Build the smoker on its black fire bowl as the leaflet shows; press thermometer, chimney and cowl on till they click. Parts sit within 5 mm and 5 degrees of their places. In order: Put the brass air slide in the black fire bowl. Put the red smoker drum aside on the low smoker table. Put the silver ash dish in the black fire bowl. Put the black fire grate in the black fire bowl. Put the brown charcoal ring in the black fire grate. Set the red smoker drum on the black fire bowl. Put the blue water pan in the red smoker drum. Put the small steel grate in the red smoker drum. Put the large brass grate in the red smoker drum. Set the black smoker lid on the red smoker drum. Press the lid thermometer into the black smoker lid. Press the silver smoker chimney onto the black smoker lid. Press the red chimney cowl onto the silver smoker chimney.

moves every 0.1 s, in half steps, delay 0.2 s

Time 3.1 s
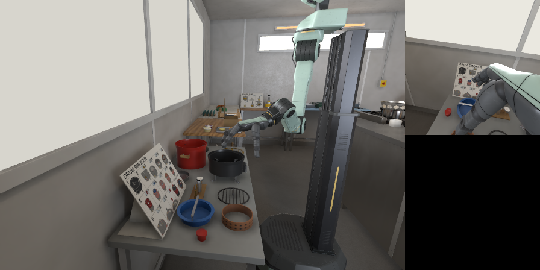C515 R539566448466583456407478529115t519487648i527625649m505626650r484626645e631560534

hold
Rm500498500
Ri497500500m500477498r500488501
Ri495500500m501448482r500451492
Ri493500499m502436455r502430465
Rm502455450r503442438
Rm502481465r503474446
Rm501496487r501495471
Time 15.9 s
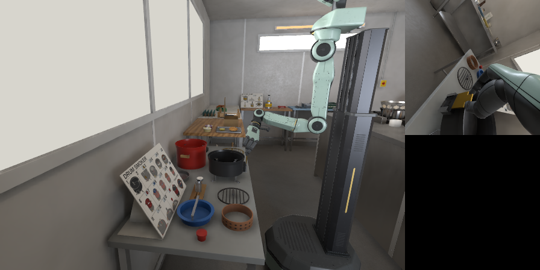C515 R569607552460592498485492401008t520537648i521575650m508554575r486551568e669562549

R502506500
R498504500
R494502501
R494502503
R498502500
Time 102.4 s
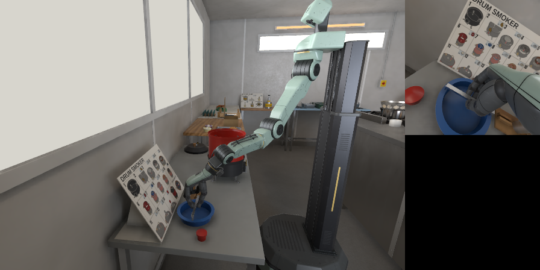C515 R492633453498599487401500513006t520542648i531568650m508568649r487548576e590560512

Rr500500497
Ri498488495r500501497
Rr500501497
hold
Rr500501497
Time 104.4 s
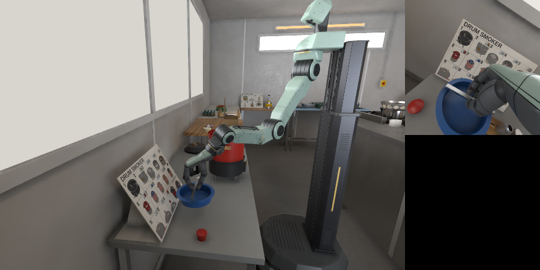C515 R492611453498599487401500513006t520542648i531567650m508568649r487552568e592561513

R500488500e500492500
R500476500e500478500
R500460500e500466500
R502448500e500460500
R502450502e500460500
R500458500e500460500
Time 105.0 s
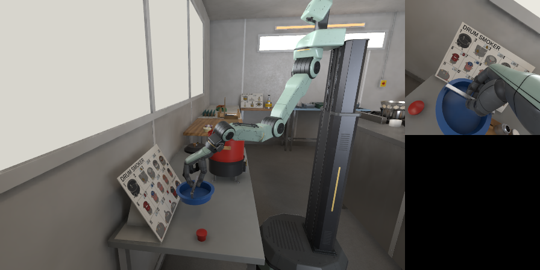C515 R491606453498599487401500514006t520542648i531567650m508568649r487552568e592557513

R500462500e500462500
R500462500e500462500
R500460502e500462502
R500460502e500460500
R500460500e500460500
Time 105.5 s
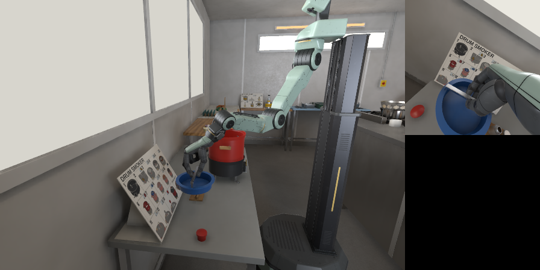C515 R492594453498599487401500513006t520542648i531567650m508568649r487552568e592546513

R500468500e500462500
R500482500e500472502
hold
hold
hold
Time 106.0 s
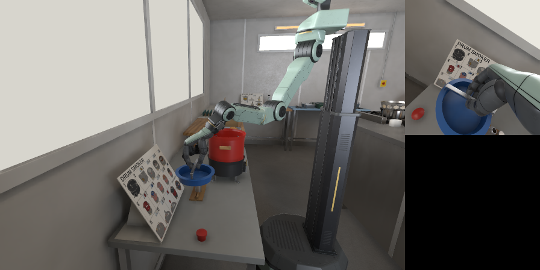C515 R491586453498599486401500513006t520542648i531567650m508568649r487552568e592536513

hold
R511488521
R522478546
R530468567
R534456579
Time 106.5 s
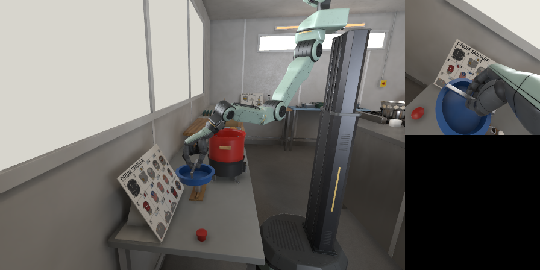C515 R492585455498599487401500514006t520542648i531567650m508568649r487552568e593537514

R535450586
R537446586500500498500
R537444588
R537442588
R537444588
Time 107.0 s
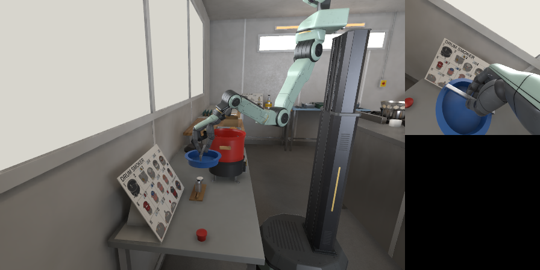C515 R501574476497599486401499514006t520542648i531567650m508568649r487552568e602548527

R539446588
R539448590
R539448590
R541450592
R542452594
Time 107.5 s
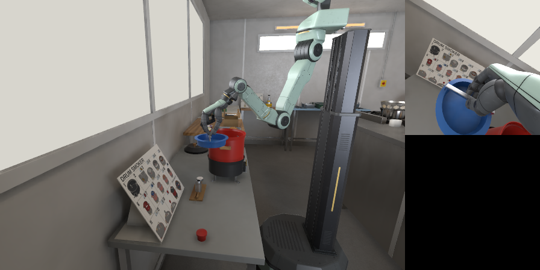C515 R512559500497599485401499514006t520542648i531567650m508568649r487552568e607553537

R542460596
R542466596
R544480597
R544496599
R542518596
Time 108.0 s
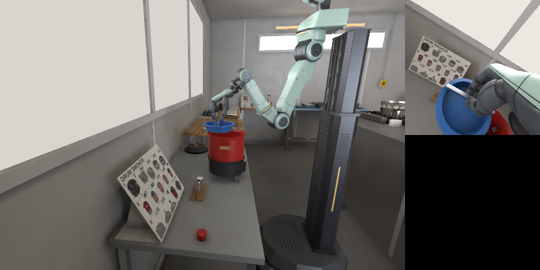C515 R523547525497599485401499514006t520542648i531567650m508568649r487552568e610556546

R539536590
R533542577
R526538561500502500500
R517526544
R511514527
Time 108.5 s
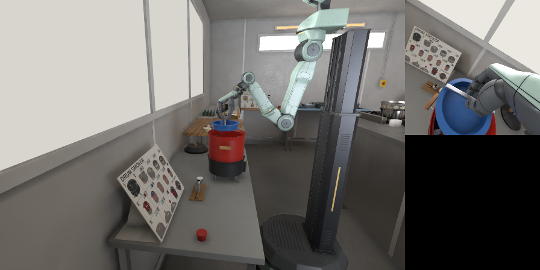C515 R534553550498599485401500513006t520542648i531567650m508568649r487552568e624560556

R505506511
R502500504
hold
hold
hold
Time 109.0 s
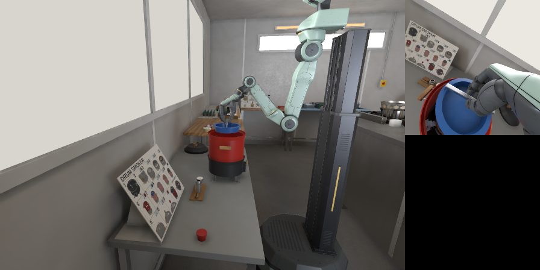C515 R536557556498599485401500514006t520542648i531567650m508568649r487552568e629561557

hold
Rt504524491i497487495m500490496
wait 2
R498516500502500500500
R498536500502502502500
R500558500
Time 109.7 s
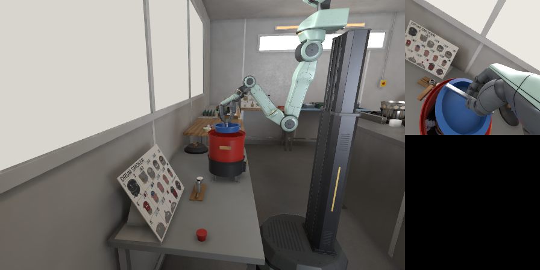C515 R536557556498599486401500514006t520542648i531567650m509568650r487552568e629561557

R500570500
R502578500
R502580500
R500580500
R500578500
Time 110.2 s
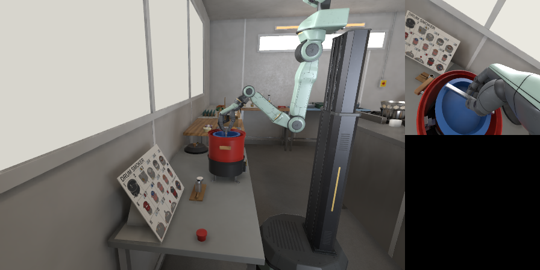C515 R536573556498599487401500515006t520542648i531567650m509568650r487552568e641562555

R502570500
R502560500
R500542500m498489494
R502528500
R502518500
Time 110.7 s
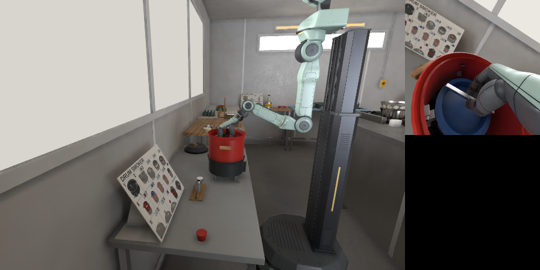C515 R536594556497599487401500515006t520542648i531567650m509568650r487552568e650562554

R500512500
hold
hold
hold
hold
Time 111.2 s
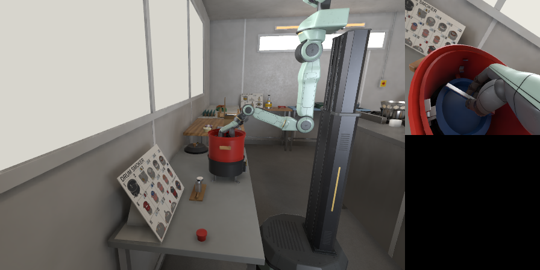C515 R536598556497599487401499515006t520542648i530567650m508567649r487552568e651562554

hold
Rt502512496i499494498m500495498
Rt500499500i500499500m500499500
Ri500501500m500501500
hold
Rt500500499i500501500m500501500
Rt500499500i500501500m500501500
Rt500495500i500505500m500505500r500500501
Rt500491500i500511499m500511499r500498505
Rt500493501i500509500m500509500r500499506
Rt500497500r500499506
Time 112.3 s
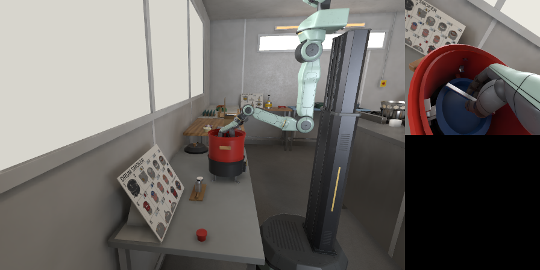C515 R536599556497599487401499515013t520538648i531571650m508571650r486552568e651562554

R500494500r500499506
R500468500t500501500r500498505
R500440500r500498504
R500422500
R500414500
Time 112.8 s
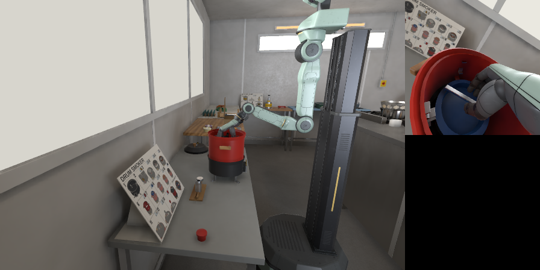C515 R536594556497599487401499515028t520532648i531580650m508579650r487549578e651562554

R500410500
R500410504502500500500
R508416531507498507500
R518426562512498515500
R525454592519498520500
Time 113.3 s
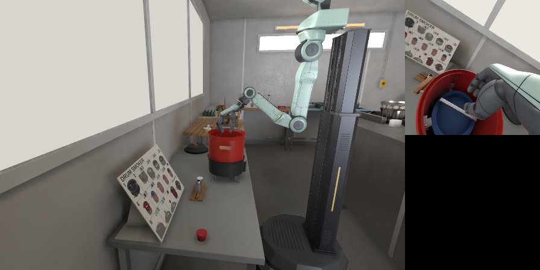C515 R536570557495599488401497515028t520533649i531580650m508579650r487548579e642562555

R530484611523498523500
R528514617524500519500
R526538616524500515500
R521566604523500507500
R517588593520502502500
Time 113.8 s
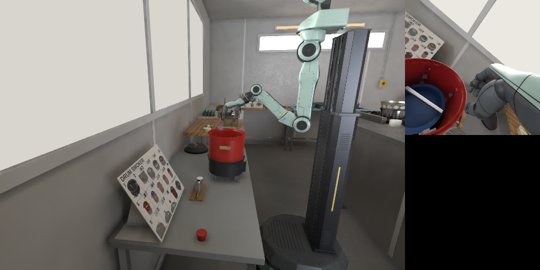C515 R542564585477597506403476511028t520533649i531580650m508579650r487548579e649563554

R516604579517502494500
R514614565515502490500
R510622551514504486500
R509624541514506482500
R508626531513506478500
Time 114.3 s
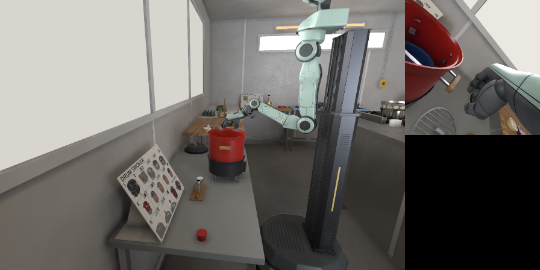C515 R546590608480596520403478508028t520533649i531580650m508579650r487548579e654562549

R505628526515508476500
R505618524513508478500
R505598522510504483500
R504570518507502489500
R503542512503502496500
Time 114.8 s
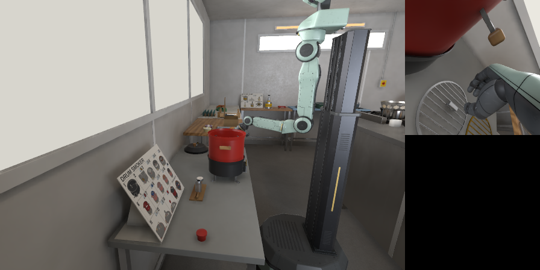C515 R549623617501595532401496513028t520533649i531580650m508579650r487548579e651562552

R503520506
hold
hold
hold
hold
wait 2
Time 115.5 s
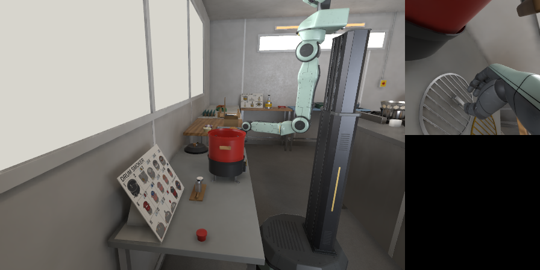C515 R550631620504594534401500514028t520533649i531580650m508579650r487548579e648563553

R502518498
R504536498500500498500
R502544498
R500542500t500501500i500498500m500499500
R500532500t500502500
R500518500t500508498i500495499m500496499r500500498
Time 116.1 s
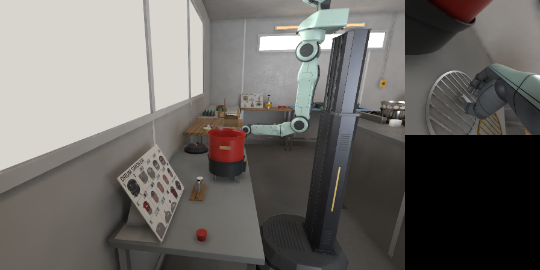C515 R550637619505594534401501514028t520533649i531580650m508579650r487548579e648563554

R502508500t499500500i500499500m501500500r500500501
Rt500505499i500497499m500498499r500500499
Rt500497501i500501500m500500501r500500501
Rt500502500i500498500m500498500
Rt501511497i499494499m500494498r500501498
Rt500501500i500499500m500498500r500500501
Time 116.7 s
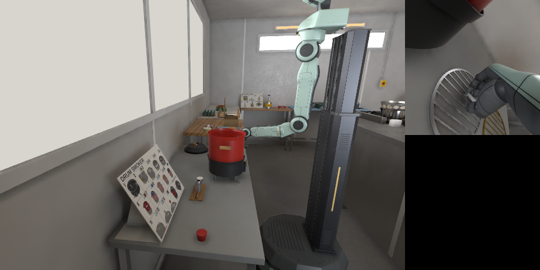C515 R550642619505594534401500514020t520537648i531575649m508577649r487548579e647563555

Rt500501501i500497501m500497501r500500501
Rt499494502i500503501m500498502
Ri500502500m500496500
Rm500495500
Rt501504499i500498500m500498499
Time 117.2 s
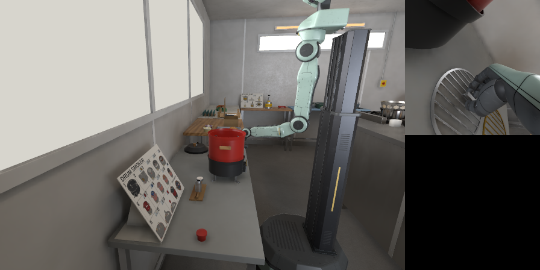C515 R550642619505594534401500514014t519539648i530573650m508572650r487548580e647563555

Rt502518495i499491498m500493496r500500497
Rt503529489i498485495m499488493r500500496
Rt503530487i498485494m499486492
Rt503528488i498487495m499485493r500500497
Rr500500497
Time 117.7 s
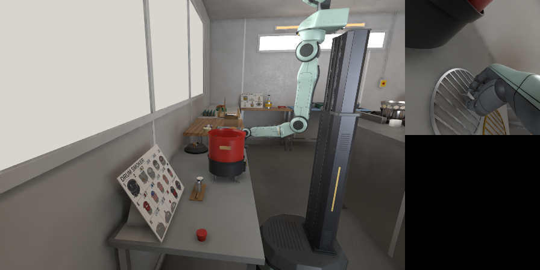C515 R550642619505594534401500513007t520543647i530570649m508569649r487549578e647563555

Rr500500497
Rr500501497
Rr500501497
hold
R500496500r500501497
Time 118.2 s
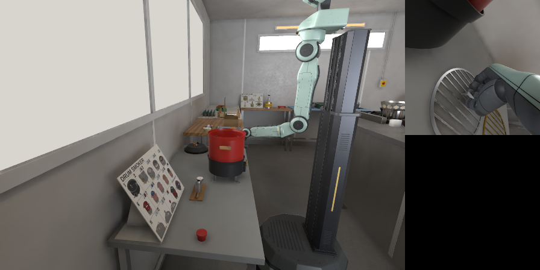C515 R550642619505594534401500513006t520544647i530569649m509569649r487549573e647563555

R500476500
R500450500
R504424503m498485492r500501498
R509406509
R514396512
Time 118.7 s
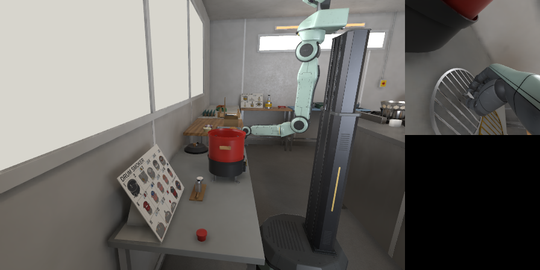C515 R550637619505594534401500513006t521544647i530570649m509569649r487550569e648563554

R518394512500502500500
R518392512
R515390510
R515390504
R512392499
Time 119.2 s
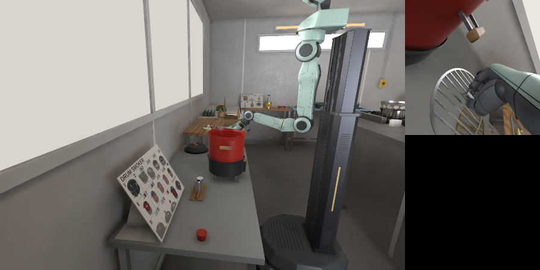C515 R554609622504594534401499514006t521544647i530570649m509569649r487551567e651562551

R507392489
R501394478
R493400461
R488406447
R480416434500500498500
